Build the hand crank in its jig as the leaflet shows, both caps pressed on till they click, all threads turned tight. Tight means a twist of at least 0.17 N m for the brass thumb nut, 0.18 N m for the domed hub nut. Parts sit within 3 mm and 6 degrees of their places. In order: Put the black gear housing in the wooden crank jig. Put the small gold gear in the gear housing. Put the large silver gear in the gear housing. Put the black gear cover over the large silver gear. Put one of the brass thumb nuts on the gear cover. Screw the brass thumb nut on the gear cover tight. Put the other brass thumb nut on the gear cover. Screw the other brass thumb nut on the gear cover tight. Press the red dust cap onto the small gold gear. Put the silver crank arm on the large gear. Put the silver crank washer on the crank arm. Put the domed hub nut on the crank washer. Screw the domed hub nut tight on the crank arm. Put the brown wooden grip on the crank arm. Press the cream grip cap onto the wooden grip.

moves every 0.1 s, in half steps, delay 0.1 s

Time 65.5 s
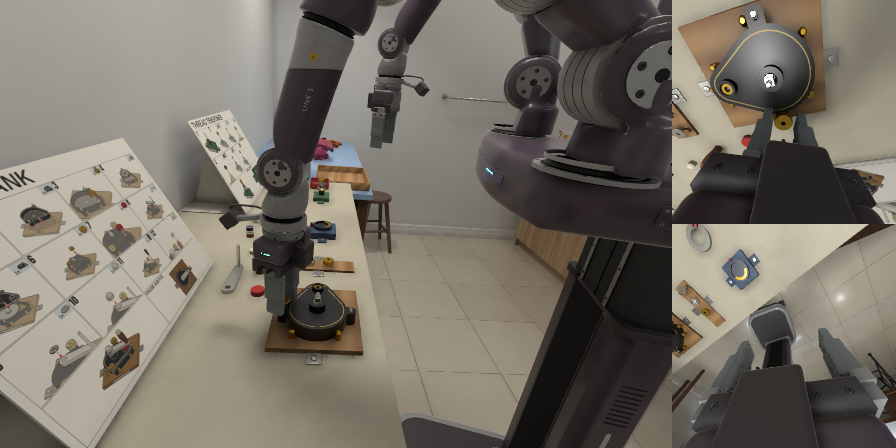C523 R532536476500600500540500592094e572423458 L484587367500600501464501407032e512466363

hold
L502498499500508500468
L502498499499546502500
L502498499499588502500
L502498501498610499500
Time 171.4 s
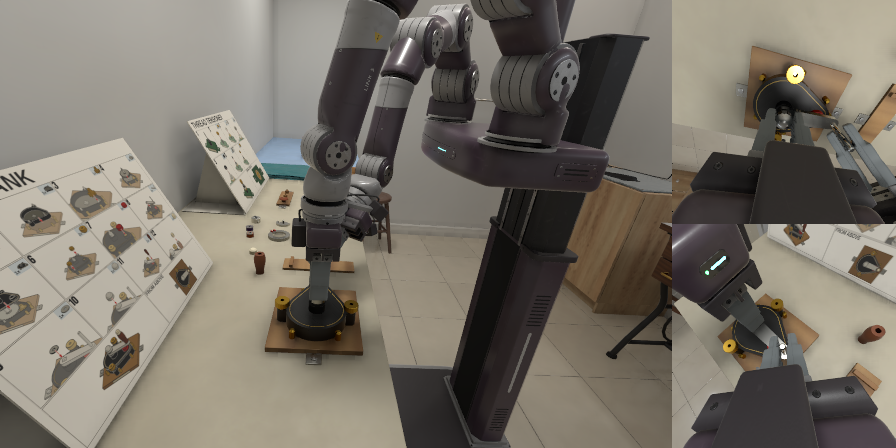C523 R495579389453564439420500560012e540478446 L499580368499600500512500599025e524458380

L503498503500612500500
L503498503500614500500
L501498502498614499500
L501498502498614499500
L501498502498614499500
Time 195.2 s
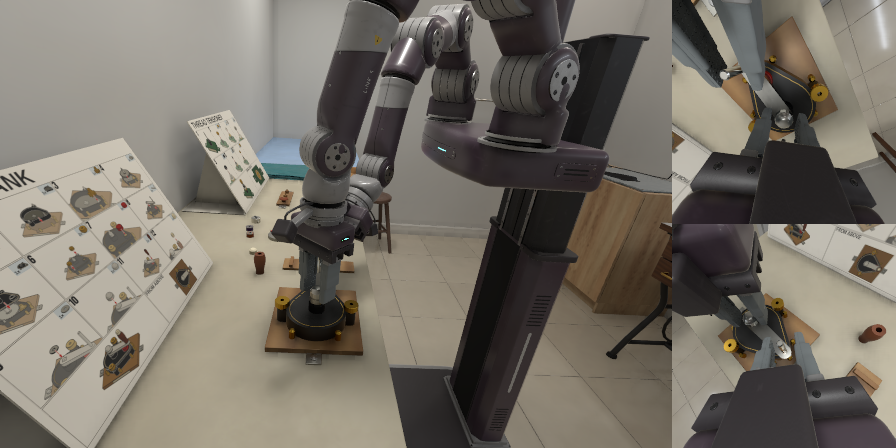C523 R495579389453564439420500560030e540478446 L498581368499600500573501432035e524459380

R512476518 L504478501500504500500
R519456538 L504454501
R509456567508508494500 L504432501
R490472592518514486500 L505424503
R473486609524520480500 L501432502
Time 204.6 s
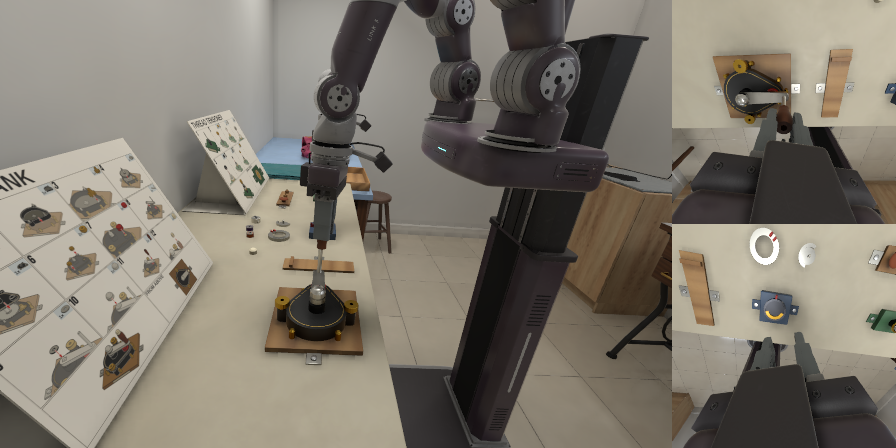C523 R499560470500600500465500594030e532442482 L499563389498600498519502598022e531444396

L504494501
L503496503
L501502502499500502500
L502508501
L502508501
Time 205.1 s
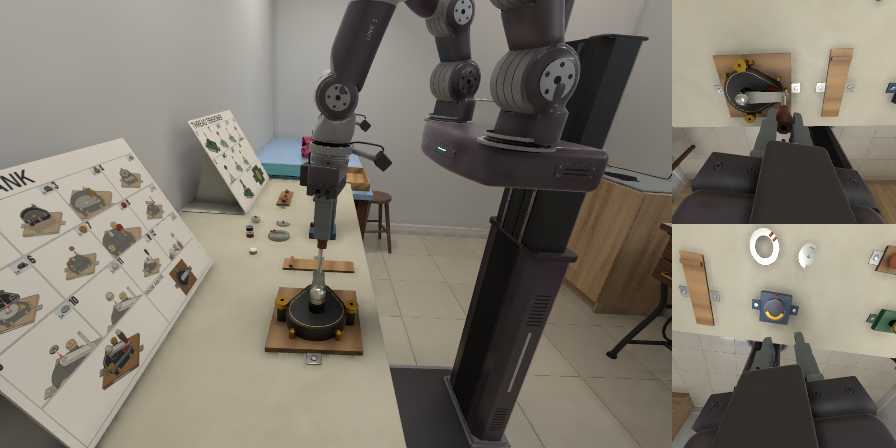C523 R499560470500600500465500594030e532442482 L499563389498600498519503598022e530444396

L502512501
L502498501
hold
hold
hold
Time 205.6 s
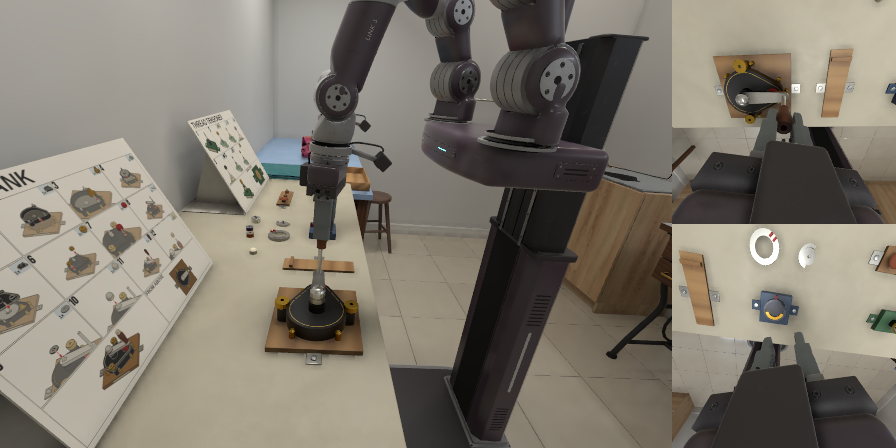C523 R498560469500600500465500594030e532442482 L499563389498600498519502598022e531444396

hold
hold
L504498501
L502496501
L502496501
L502500501
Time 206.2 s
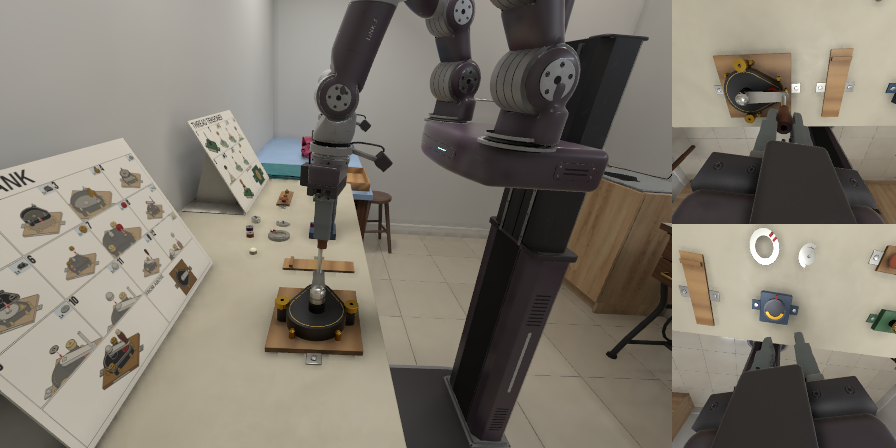C523 R498560469500600500465500594030e532442482 L499563389498600498519503598022e531443396

L502506501
L502508501
L502512501
L500498500
L502498501
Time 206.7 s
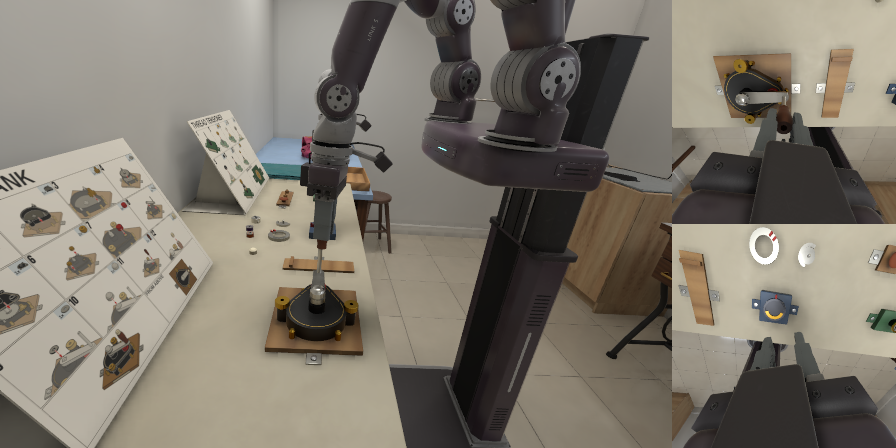C523 R499560470500600500465500594030e532442482 L499564389498600497519503598022e530444396

hold
hold
hold
hold
L504494501
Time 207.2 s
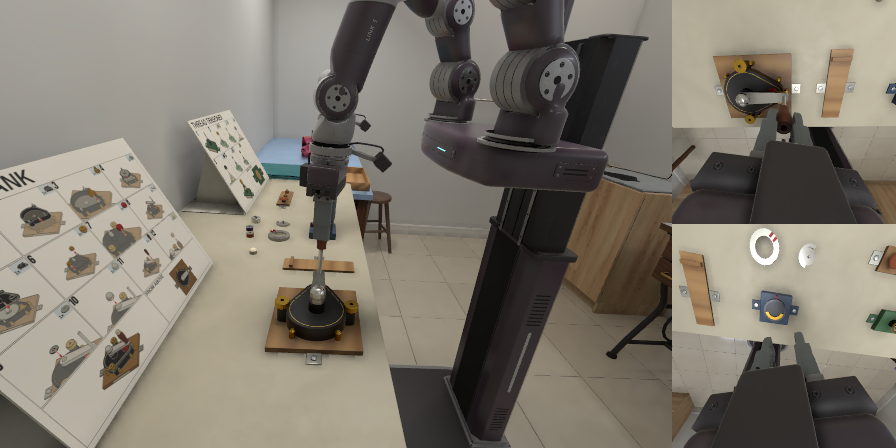C523 R499560469500600500465500594030e532442482 L499564389498600498519503598022e531444396

L502488501
hold
hold
hold
hold
L501502502
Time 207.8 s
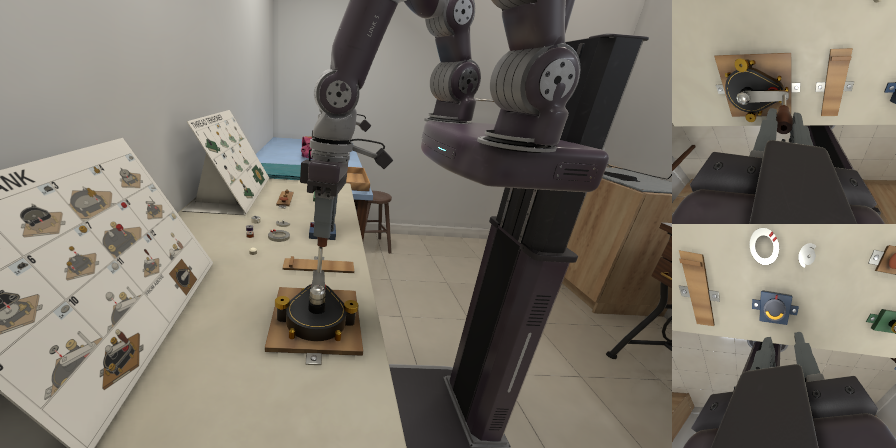C523 R499560469500600500465500594030e532442482 L499562389498600498519503598022e531443396

L501508502
L502510501
L502510501
L504512501
L502498501
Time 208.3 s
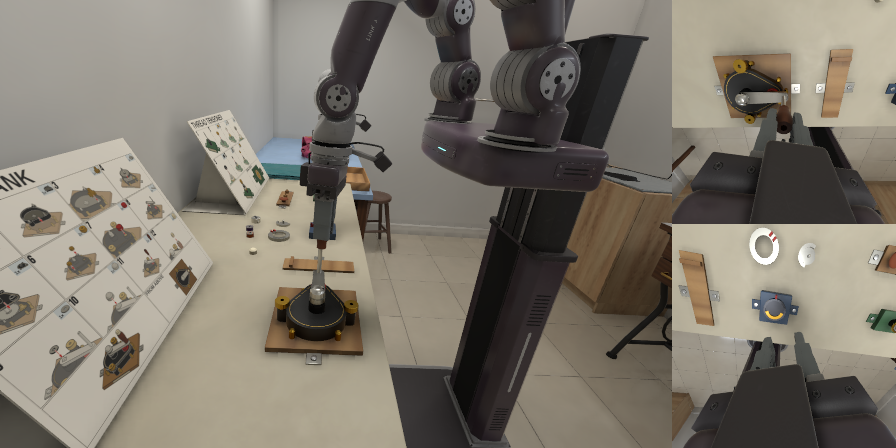C523 R499560470500600500465500594030e532442482 L499564389498600497519503598022e530444396

hold
hold
hold
hold
hold
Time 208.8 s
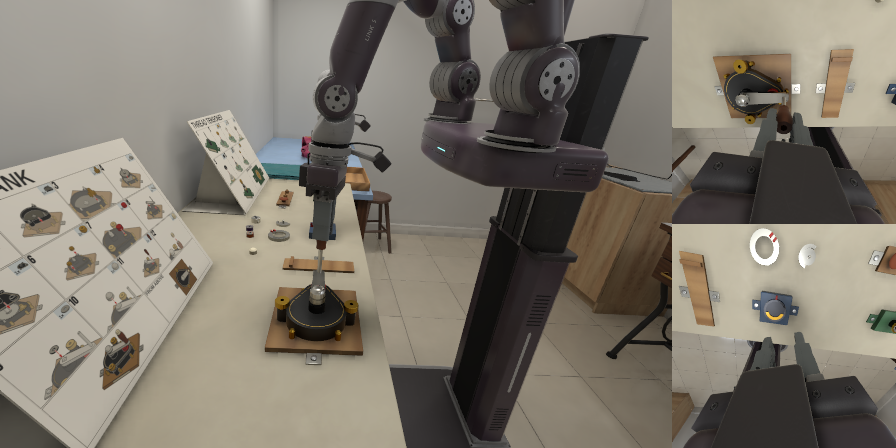C523 R498560469500600500465500594030e532442482 L499564389498600498519503598022e531444396

L504498501
L506496502499502502500
L506494500
L506498502
L504504501
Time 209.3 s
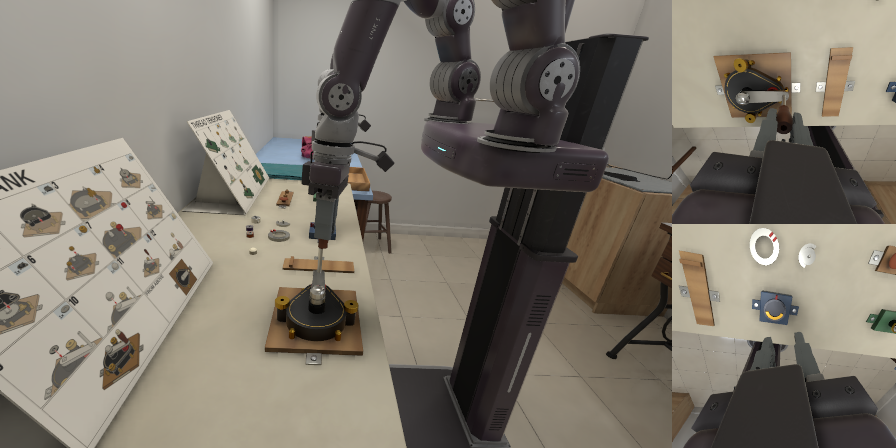C523 R499560469500600500465500594030e532442482 L500563389498600498520503598022e531443396

L502508501
L500508500
L500512500
L502498501
hold
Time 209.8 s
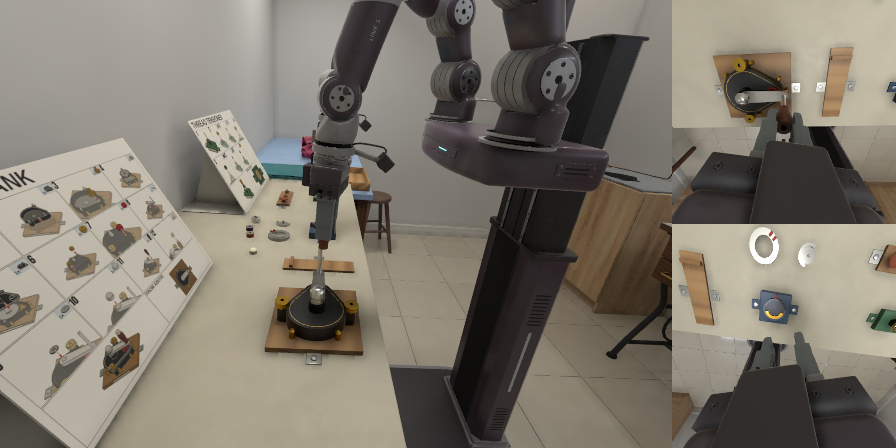C523 R499560470500600500465500594030e532442482 L500563389497600497520503598022e531443396

L500500500
hold
hold
hold
L502498501
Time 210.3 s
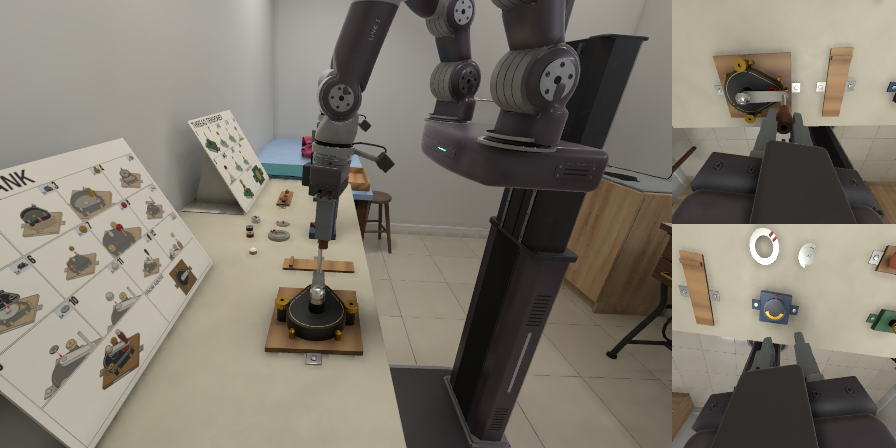C523 R499560470500600500465500594030e532442482 L500563389497600498520503598022e531443396

L498496501
L495496503
L498500501
L502506501
L502508501
L504510501
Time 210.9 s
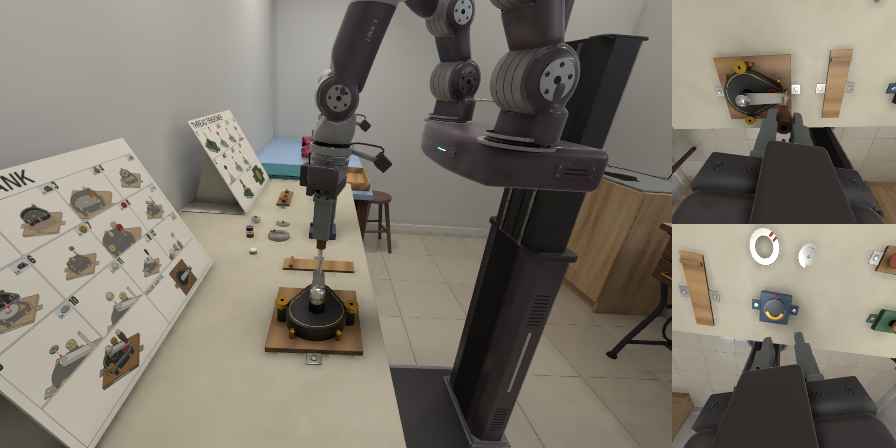C523 R499560469500600500465500594030e532442482 L499564389497600497520503598022e530444396

L501510502
L501506502
hold
hold
L504520501
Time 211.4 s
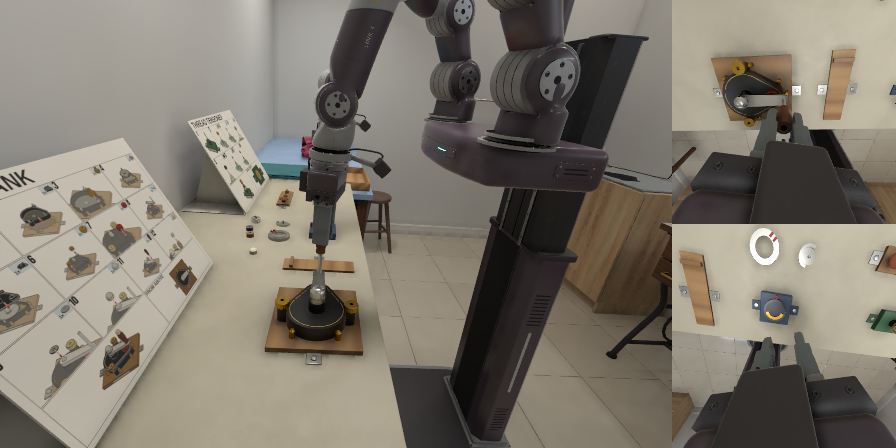C523 R498560469500600500465500594030e532442482 L499566389497600497520503598022e529445396

L502542501
L502550501
L502544501
L502526501
hold
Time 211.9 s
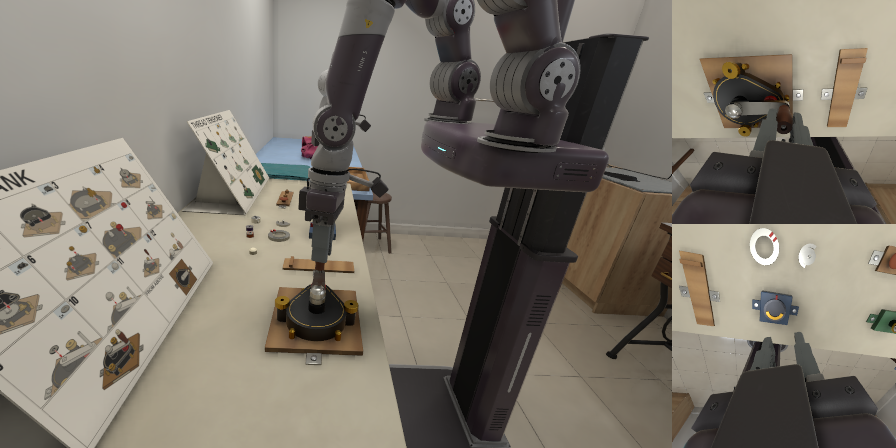C523 R498560469500600500465500594030e532442482 L499576389498600498520503598022e524454395

hold
hold
L501500502500500500512
hold
hold
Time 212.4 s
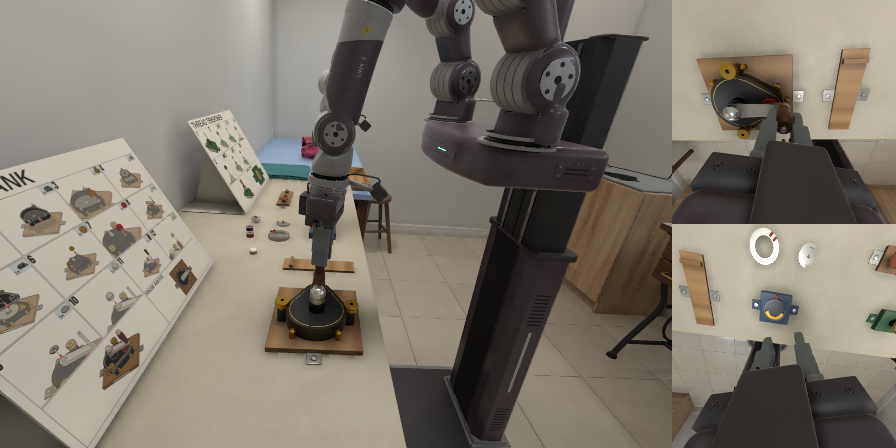C523 R499560469500600500465500594030e532442482 L499577389498600498520503598034e524454395

L502498501
hold
hold
L502468501
L497440505
L476434527500504500500
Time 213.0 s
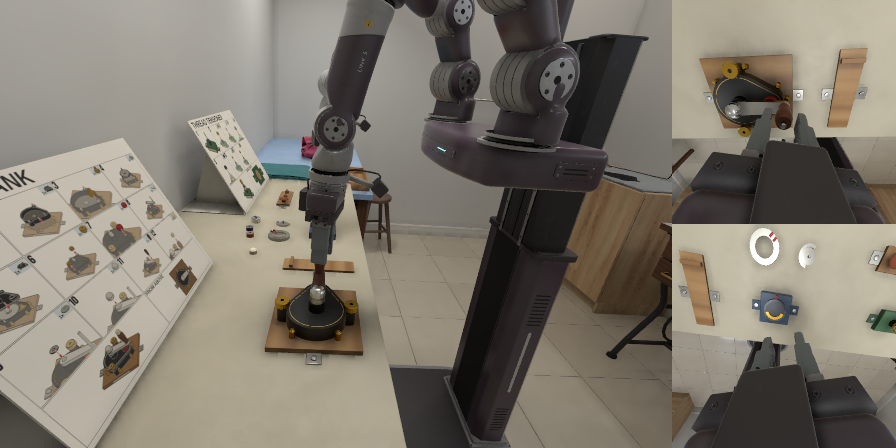C523 R498560469500600500465500594030e532442482 L499571389498600498520503598034e527449396

L453446552500508500500
L433470571501512498500
L422488581501514498500
L420498582502514499500
L420498582502514499500
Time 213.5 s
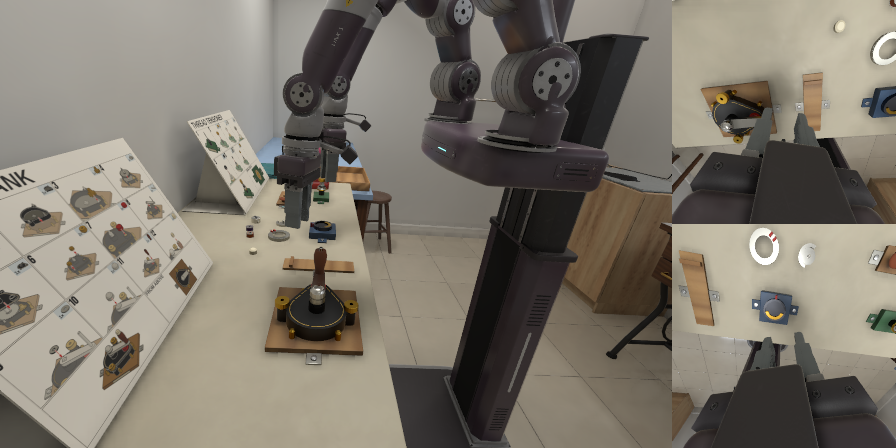C523 R498560470500600500465500594030e532442482 L481564406499600498530503595034e522450407

L422498583502514499500
L422500583502514501500
L422512581502514501500
L426532573504514501500
L446562554504510501500
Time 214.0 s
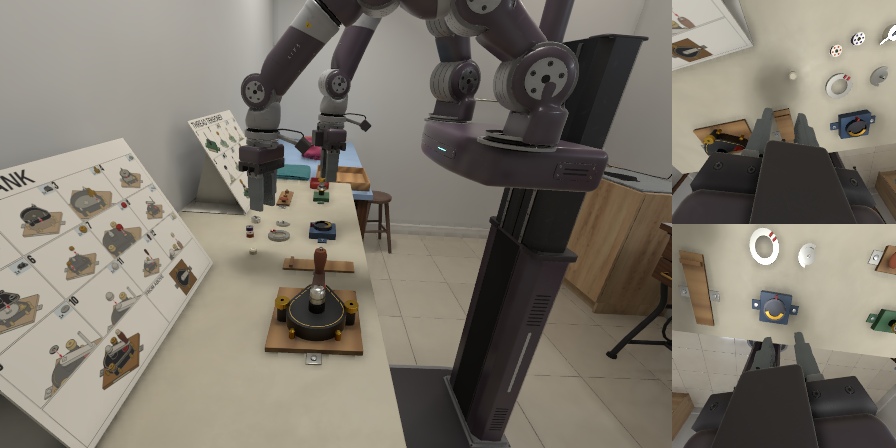C523 R499560470500600500465500594030e532442482 L461567427501600499541501591034e513464419

L466586534502506501500
L485586517501504502500
L497568505
L502538501
L502512499
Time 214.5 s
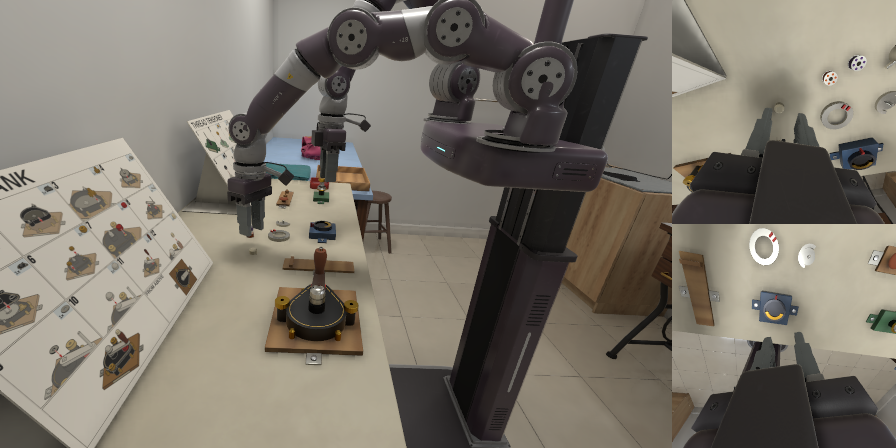C523 R498560470500600500465500594030e532442482 L456585431501600500545500589034e508482421

hold
hold
L504520493500498500500
L508542486500496500500
L507550488
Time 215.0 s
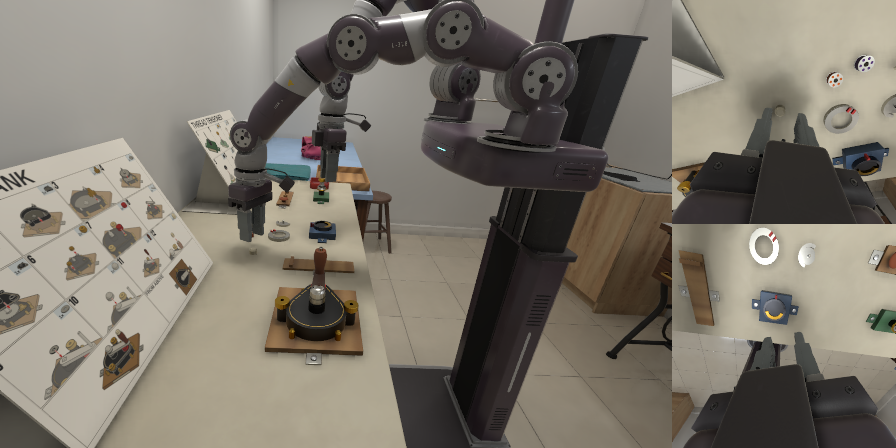C523 R499560470500600500465500594030e532442482 L457590430500600500543500590034e507486421

L504542493
L503524497
hold
hold
L502498501
